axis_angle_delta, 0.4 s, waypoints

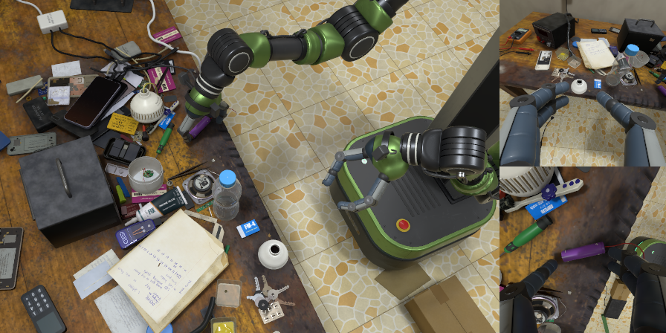R 762 -158 28, 2 -5 -100, -93 -36 0, 75, tips 0 -47 145, 12 45 147, -12 45 147. L 605 172 187, 82 7 -57, 9 -100 0, 40, tips 0 29 146, 12 -28 147, -12 -28 147. Camera 982 458 1060, -24 -41 -88, -91 40 7

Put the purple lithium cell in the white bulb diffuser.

right position: 0.1 -0.1 2.7; rotation: -0.04 -0.09 1.00 12.5; gripper: 4.1; thumb: 0.0 1.9 0.0; index: 0.0 -1.8 0.0; middle: 0.0 -1.8 0.0
left position: 0.0 0.0 0.0; gripper: 4.0; thumb: 0.0 0.0 0.0; index: 0.0 0.0 0.0; middle: 0.0 0.0 0.0
